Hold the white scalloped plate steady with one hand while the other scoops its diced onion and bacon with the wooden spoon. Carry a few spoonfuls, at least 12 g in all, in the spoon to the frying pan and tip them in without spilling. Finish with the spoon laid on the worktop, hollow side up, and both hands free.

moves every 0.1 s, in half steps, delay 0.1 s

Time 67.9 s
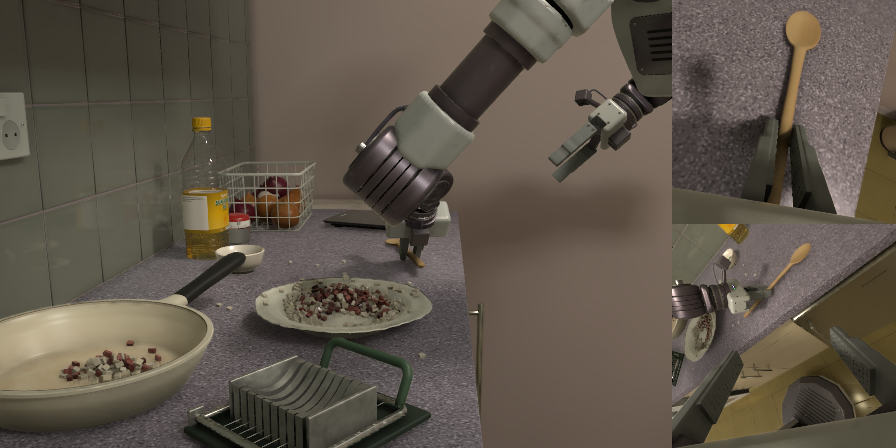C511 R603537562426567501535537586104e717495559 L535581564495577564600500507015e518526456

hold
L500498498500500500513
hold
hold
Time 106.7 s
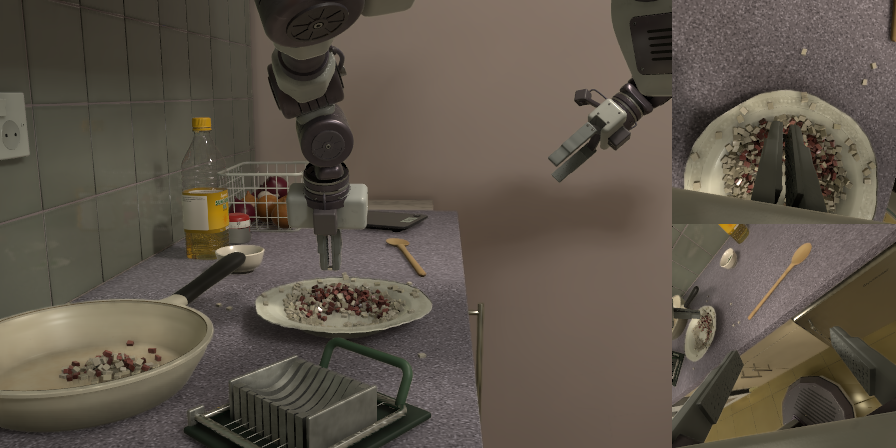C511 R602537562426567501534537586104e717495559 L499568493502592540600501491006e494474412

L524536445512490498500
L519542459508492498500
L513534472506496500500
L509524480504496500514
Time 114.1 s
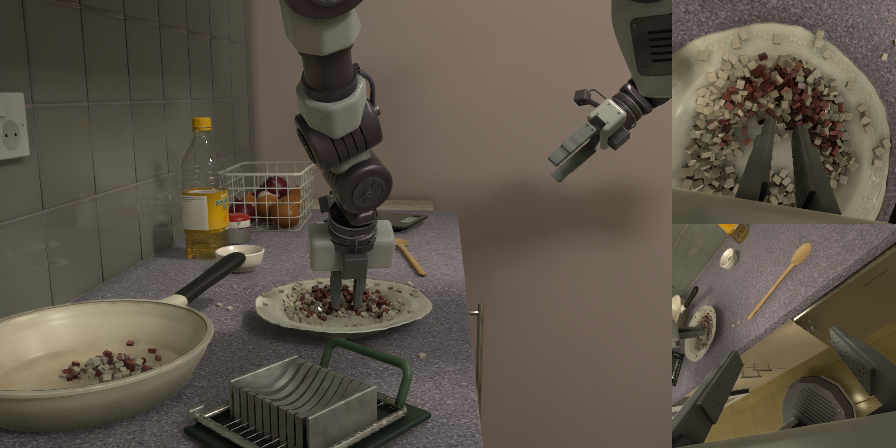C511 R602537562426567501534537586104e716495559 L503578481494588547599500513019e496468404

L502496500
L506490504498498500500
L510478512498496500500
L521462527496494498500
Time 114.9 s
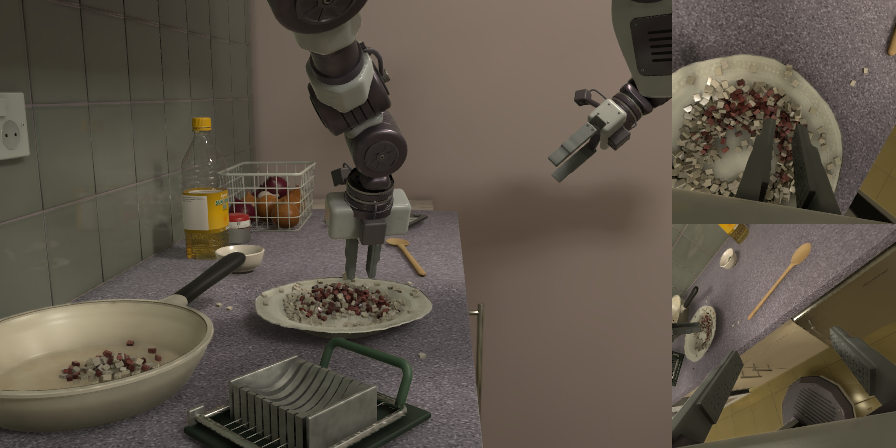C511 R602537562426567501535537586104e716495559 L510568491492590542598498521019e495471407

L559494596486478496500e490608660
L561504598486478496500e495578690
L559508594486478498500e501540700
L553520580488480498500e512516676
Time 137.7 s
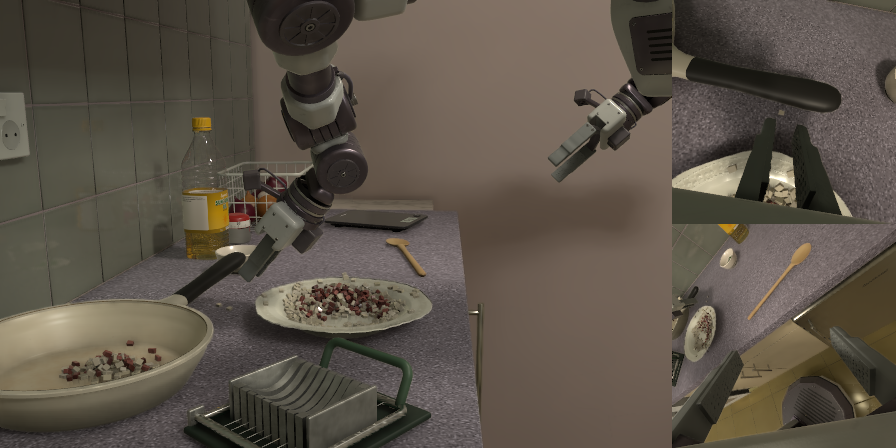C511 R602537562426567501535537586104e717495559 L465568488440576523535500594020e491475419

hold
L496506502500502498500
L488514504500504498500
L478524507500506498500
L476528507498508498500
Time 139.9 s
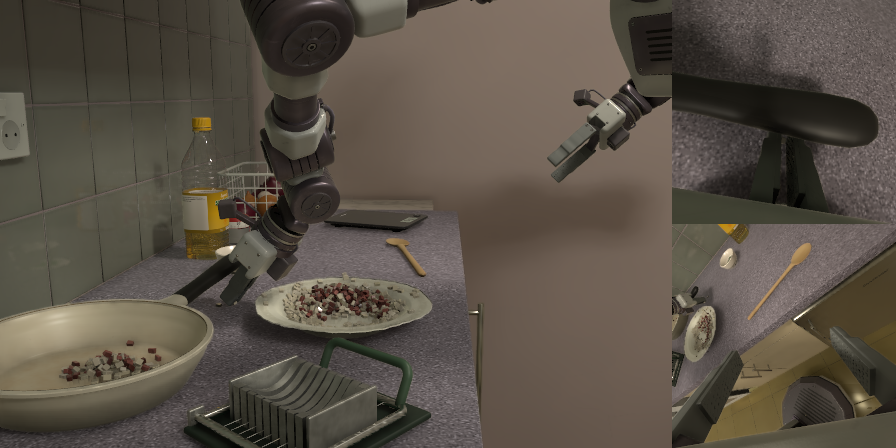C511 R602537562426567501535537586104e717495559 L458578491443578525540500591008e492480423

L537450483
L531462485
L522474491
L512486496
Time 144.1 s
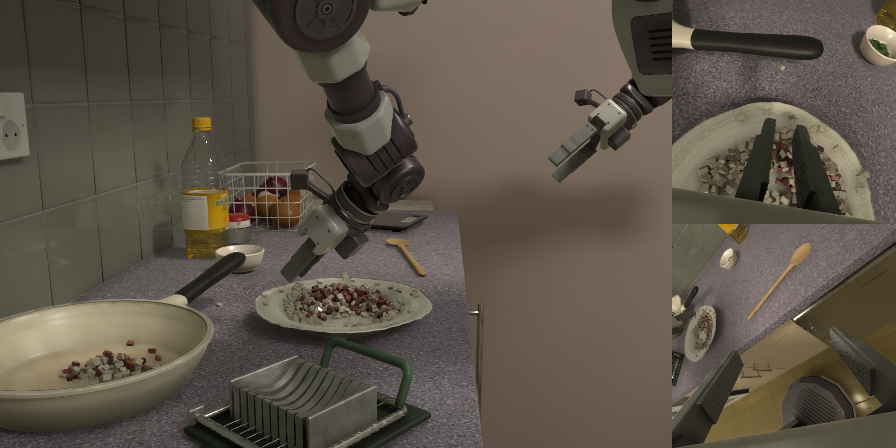C511 R602537562426567501535537586104e717495559 L479567485438571534549500587020e494475411

L433498520509496516500
L458498511506498512500
L482498505
hold
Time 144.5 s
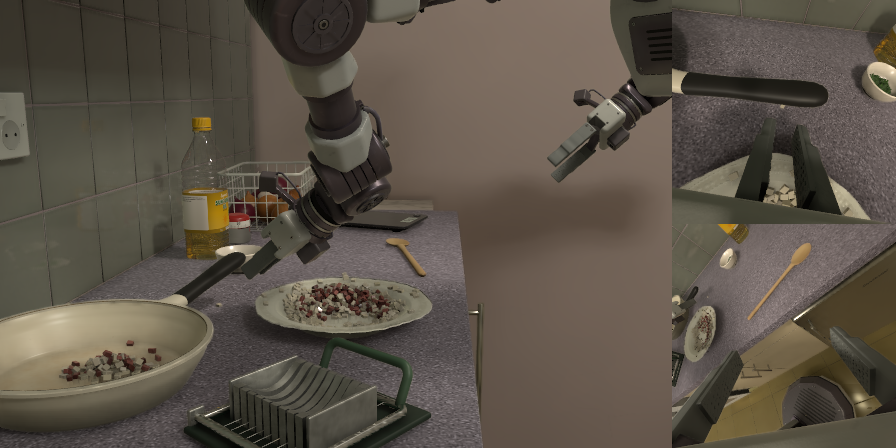C511 R602537562426567501535537586104e717495559 L466566489431563536547500588020e494478414

hold
hold
hold
L496506502500498500500
L488512508500494500500
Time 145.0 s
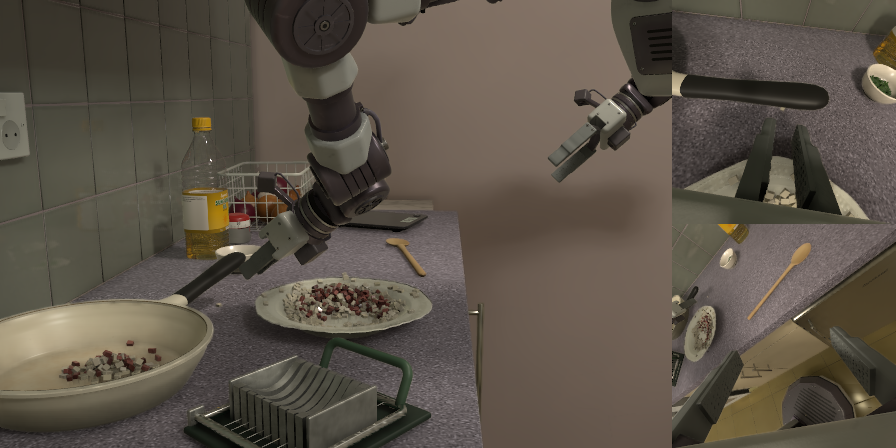C511 R602537562426567501535537586104e717495559 L465567489431563537547500588020e494479414

L478520515502492502500
L475526517502492502500
L473530517500492502500
L472528515500494502500
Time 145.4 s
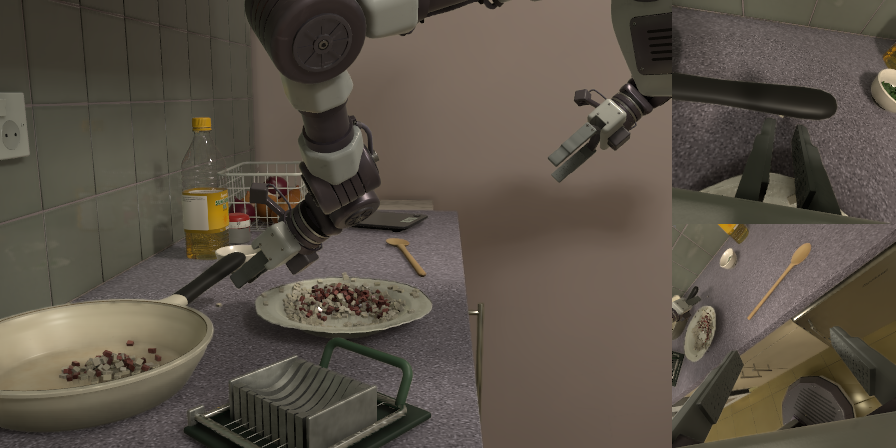C511 R602537562426567501535537586104e717495559 L461571492429562534542499591020e494482418

L472524513
L474522511
L476520511
L476520511
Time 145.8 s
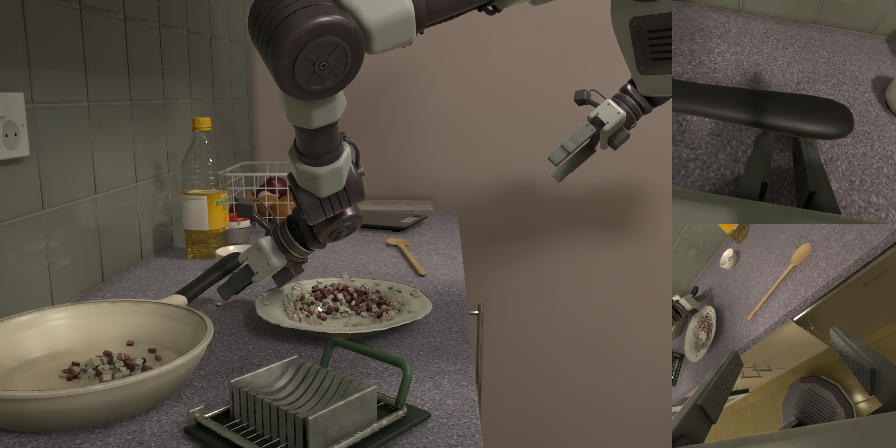C511 R602537562426567501535537586104e717495559 L455577495428561532540500591020e494486423

L478516509
L484514507500500500488
L490508502
L498510500
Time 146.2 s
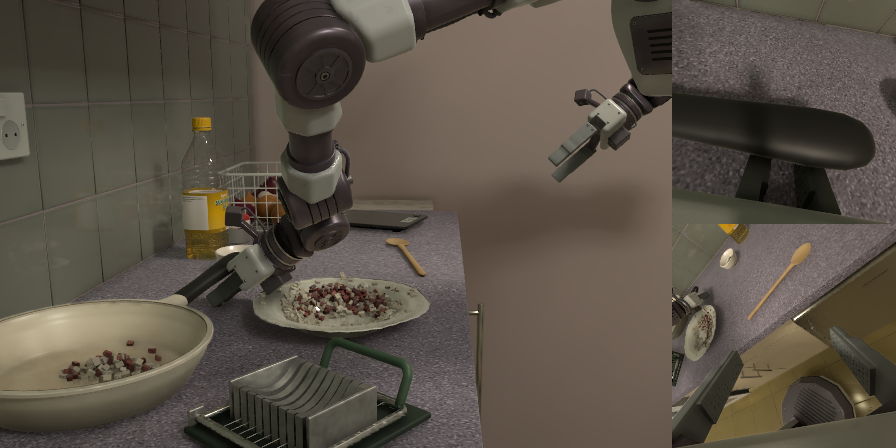C511 R602537562426567501535537586104e717495559 L451580497428562532540500591017e494488425

hold
hold
hold
hold
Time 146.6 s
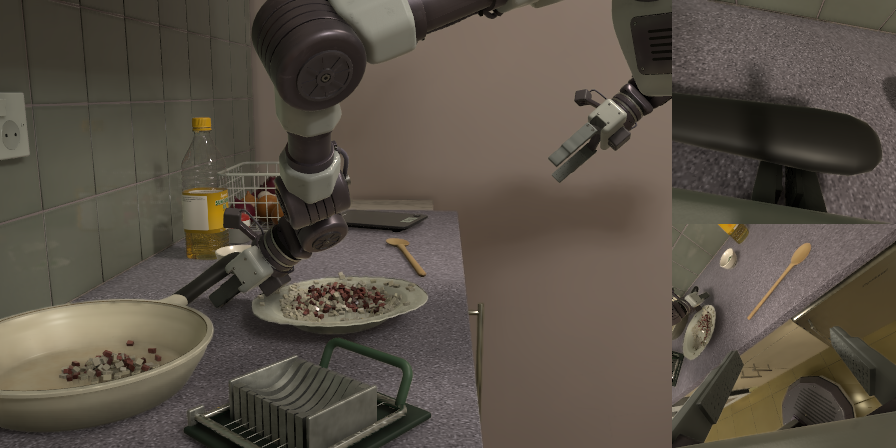C511 R602537562426567501535537586104e717495559 L451580497429562532540500591006e494489426

L506496496
L512488494
L526478487
L535468483
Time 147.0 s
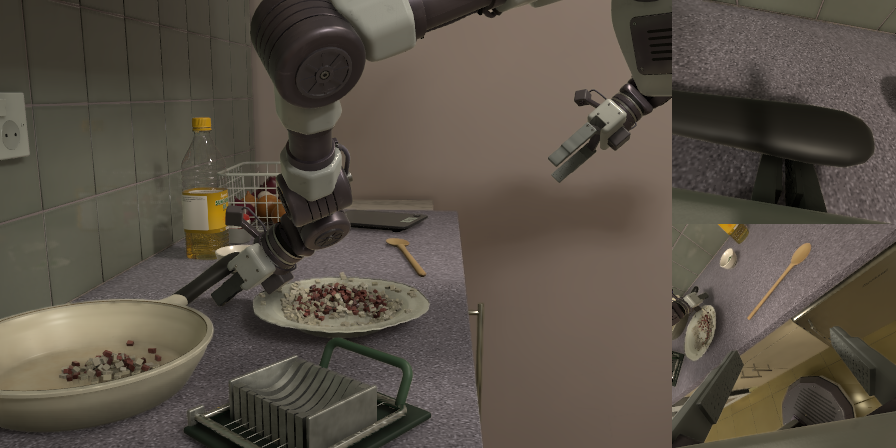C511 R602537562426567501535537586104e717495559 L452579496429562532541500591006e494488425

L543460478
L547458480
L547460478
L543464481
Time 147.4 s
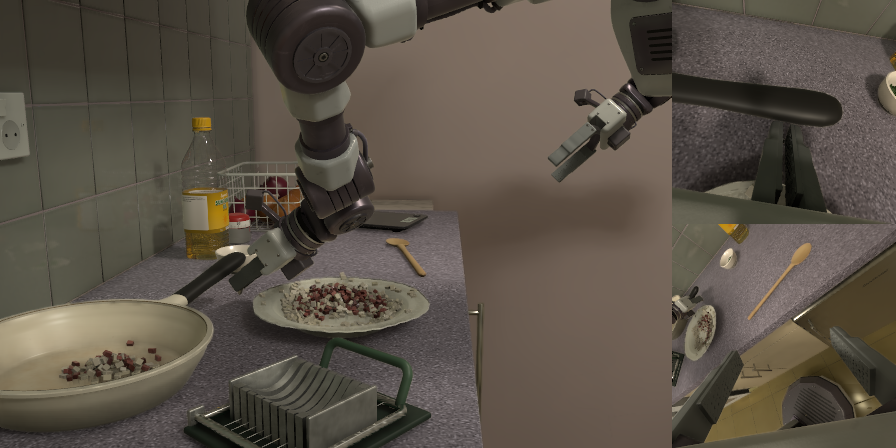C511 R602537562426567501535537586104e717495559 L460572493428562532540500591006e494484420

L535472485
L524480489
L512490494
L506494498
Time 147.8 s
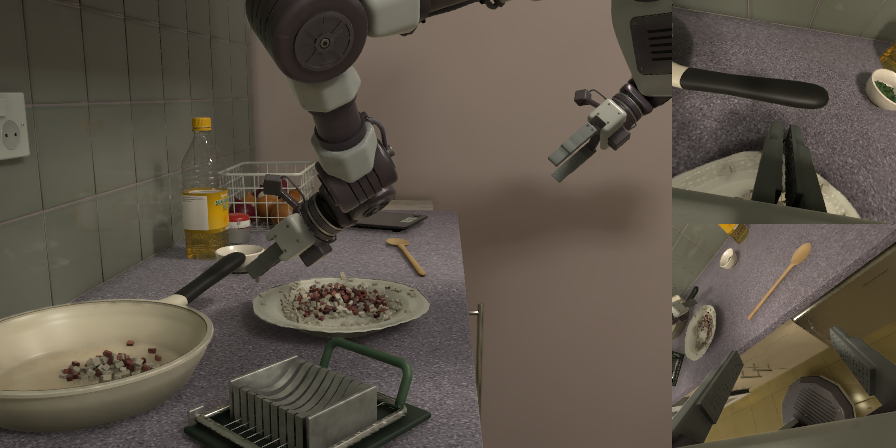C511 R602537562426567501535537586104e717495559 L466567490428562532540500591006e494482417

hold
hold
hold
hold
hold
L502498500
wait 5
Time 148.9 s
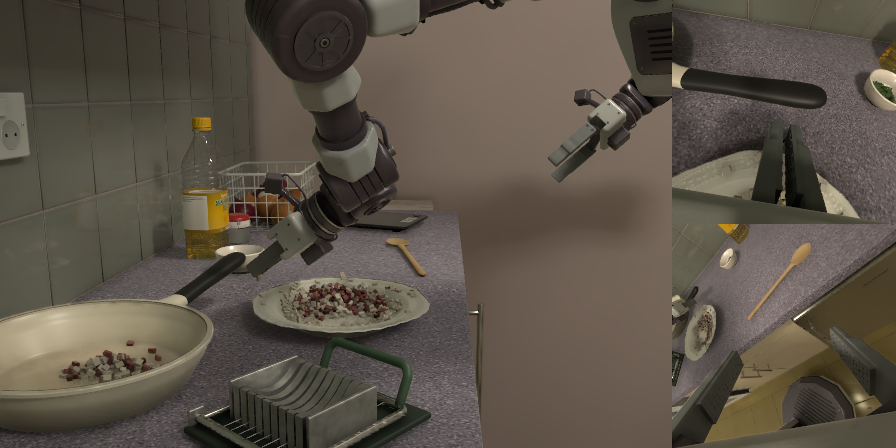C511 R602537562426567501535537586104e717495559 L466567490428561532540500591006e494482417

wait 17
L512498496500502498500
L524498493498504496500
L546496486496510492500
L563496480494514488500
L585498471489518484500
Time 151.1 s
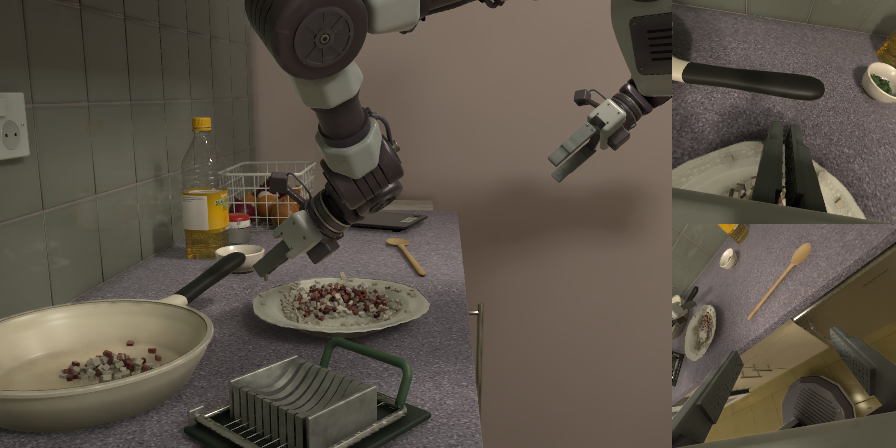C511 R602537562426567501535537586104e717495559 L470567489431564533543500590006e494481416

L597502469489522482500
L593516469489522484500
L581530473492518486500
L563540480494514488500
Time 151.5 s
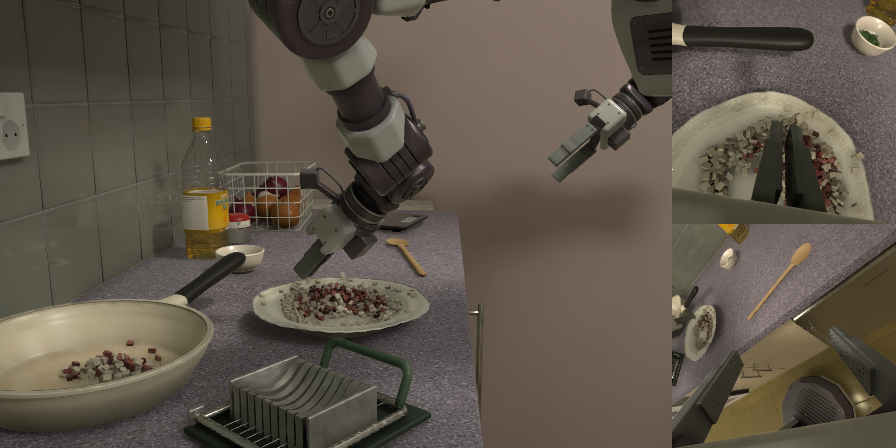C511 R602537562426567501535537586104e717495559 L487567484443573537555501584006e495477411

L547542484496512490500e500518512
L532534489498508494500
L524522493498506496514
L514510496
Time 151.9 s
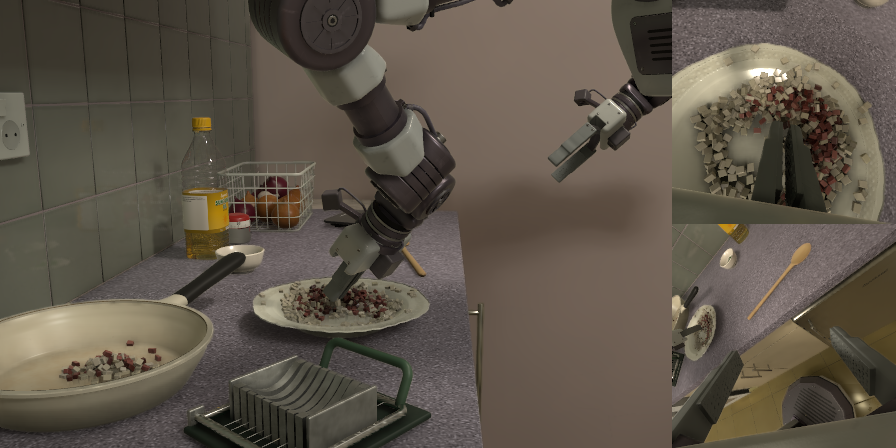C511 R602537562426567501535537586104e716495559 L497575481451578539562500579006e495481412

hold
hold
L502498496
L498490492
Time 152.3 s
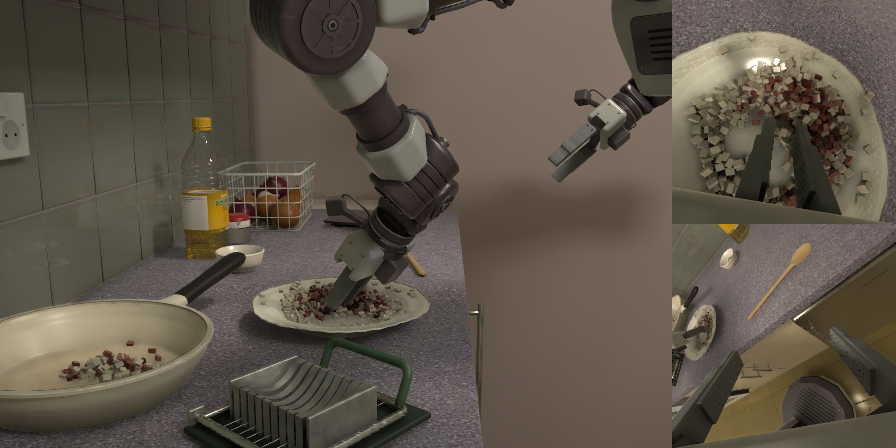C511 R602537562426567501535537586104e717495559 L498577480452579539563500578020e495482412

L494480486500502502500
L483460475502506502500
L475444461504510502500
L464428447504512504500
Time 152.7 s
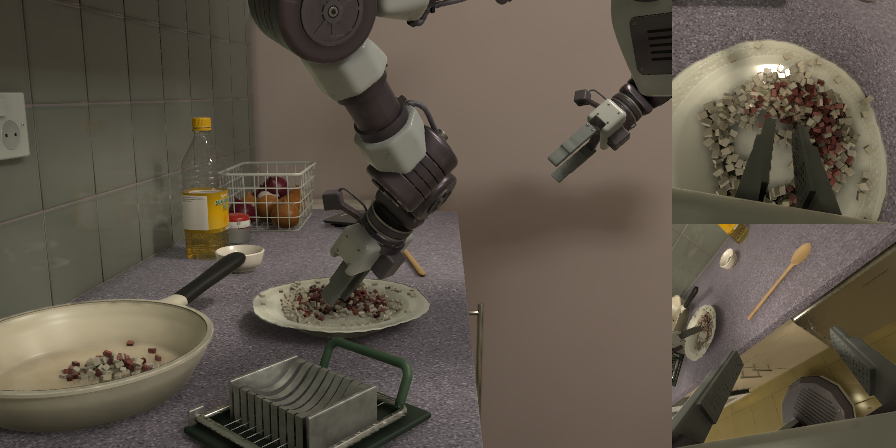C511 R602537562426567501535537586104e717495559 L497573478452578540564500577020e496477409

L458422437504516506500
L452422432506518506500
L449426428506518504500
L449430426506518504500
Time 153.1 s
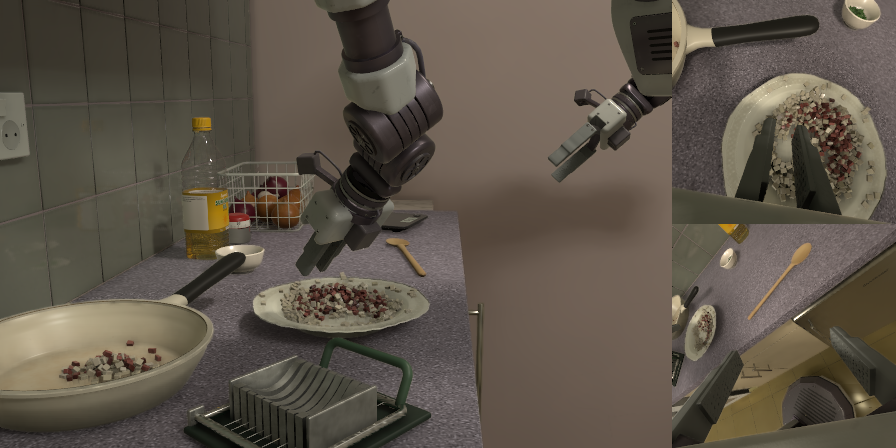C511 R602537562426567501535537586104e717495559 L488559467454575547571500570020e501456395

L447434424506518506500e554408454
L452442432506518506500
L458452439504516504500
L473466457502510502500
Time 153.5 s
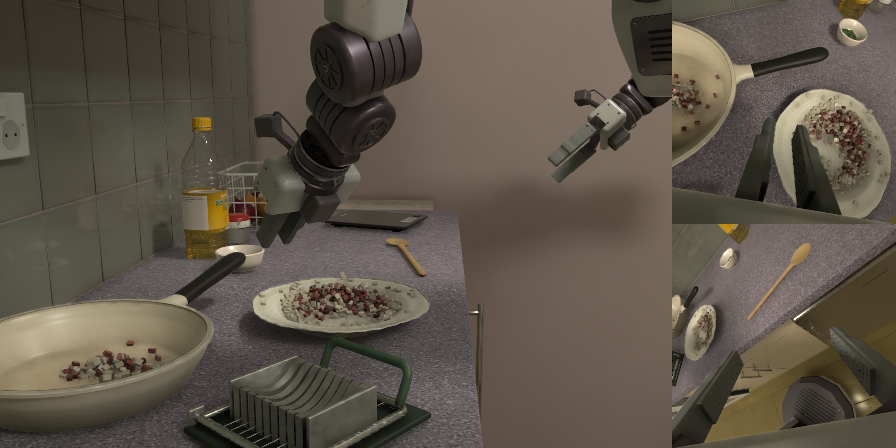C511 R602537562426567501535537586104e716495559 L478546452458572555579500561020e511437386

L483478473502506502500
L494488488
hold
hold
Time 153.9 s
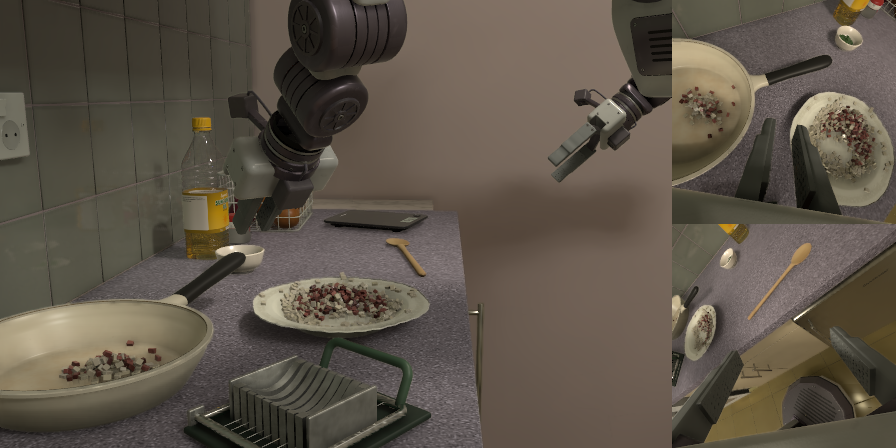C511 R602537562426567501535537586104e716495559 L473541446460571558583500556020e514432384

hold
L504496492500500500540
L501494484500500500540
L501490474500500502540
L501488470500500502540
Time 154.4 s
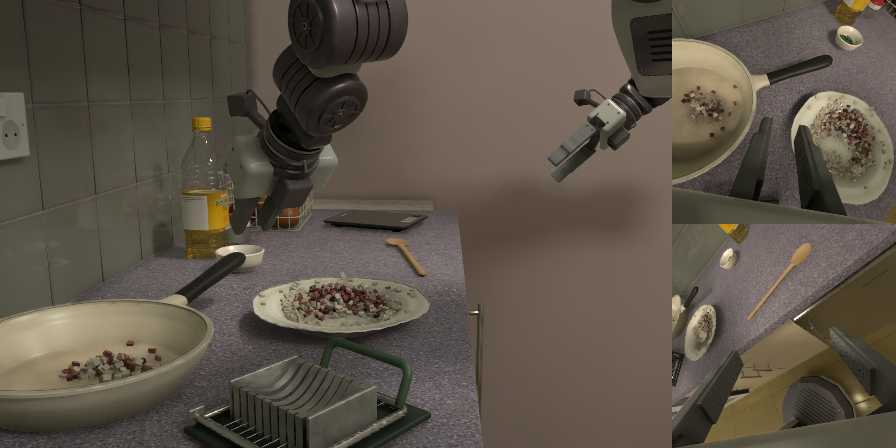C511 R602537562426567501535537586104e716495559 L473541444460571558582500557029e515431384

L501488470500500500540
L501490476500500500540
L502494486500500500540
L504496494500500500539
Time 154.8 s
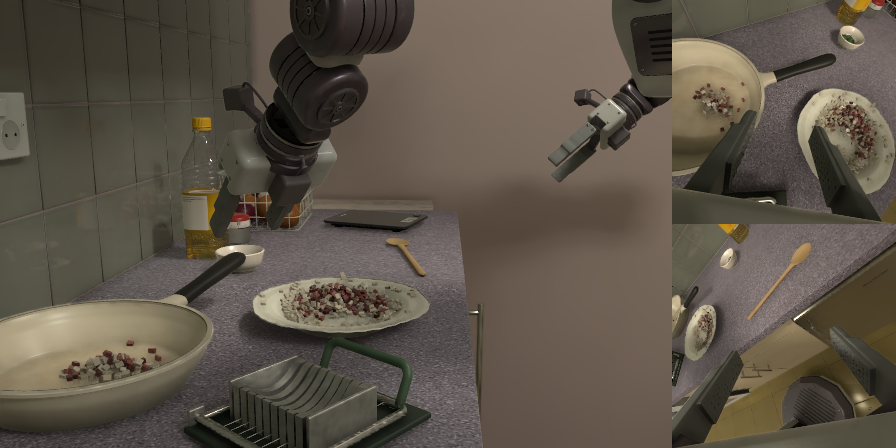C511 R602537562426567501535537586104e716495559 L473539439460571558583500557064e517429383

hold
hold
L502498500
hold
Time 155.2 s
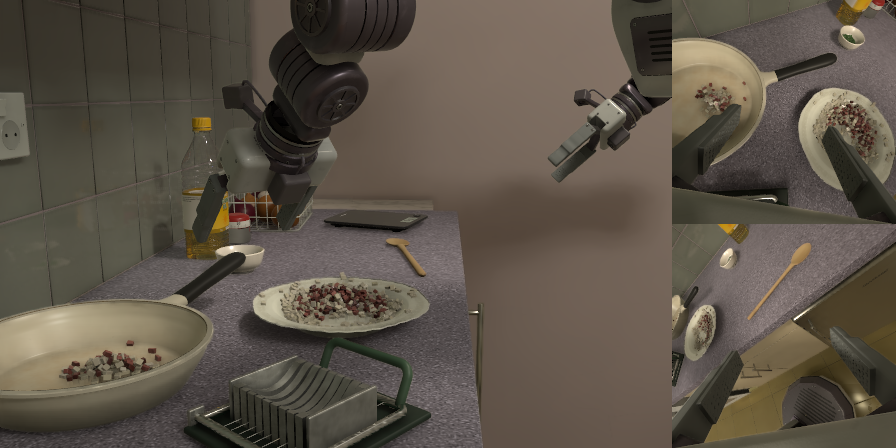C511 R602537562426567501535537586104e716495559 L473539439460571558583500556100e517429383

hold
hold
hold
hold
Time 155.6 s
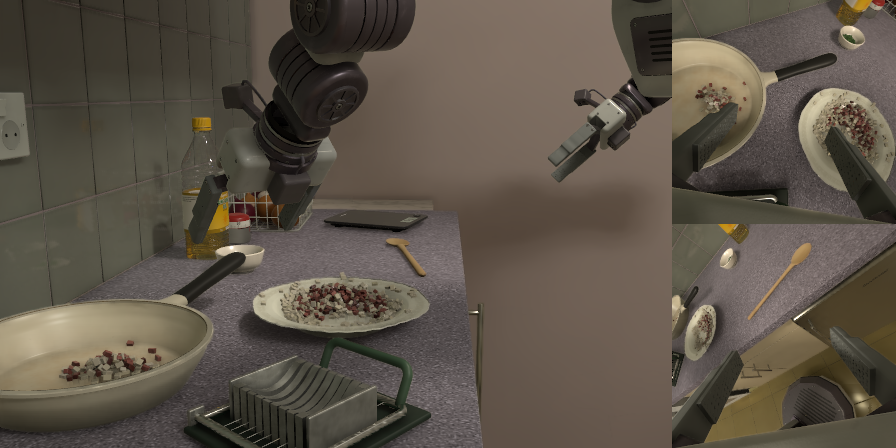C511 R602537562426567501535537586104e716495559 L473539439460571558582500557103e517429383

hold
hold
hold
hold
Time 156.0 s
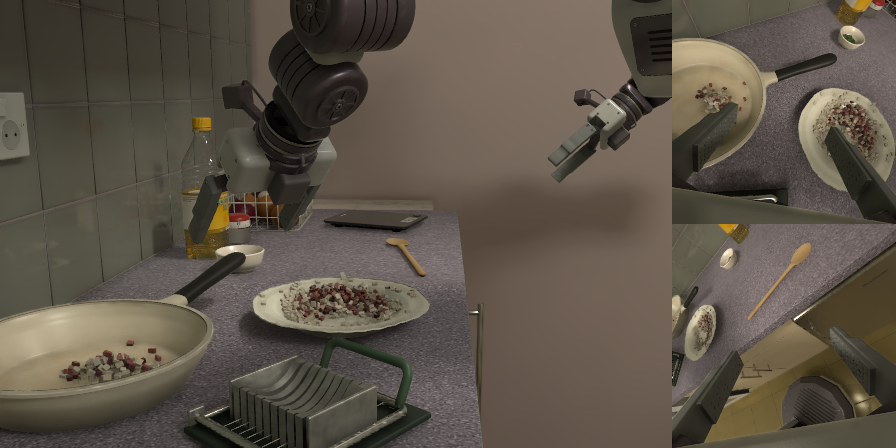C511 R602537562426567501535537586104e716495559 L473539439460571558582500557103e517429383

done
